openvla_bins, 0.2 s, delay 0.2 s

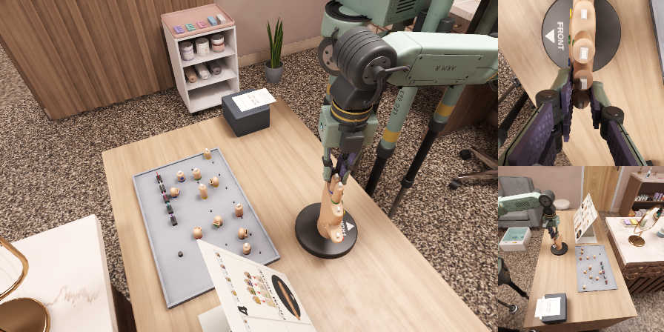R 171 12 641, 3 67 74, -100 5 -1, 16. Base. Camera 658, -3 -67 -74

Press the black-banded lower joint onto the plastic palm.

128 126 126 128 128 128 0 128 128 128
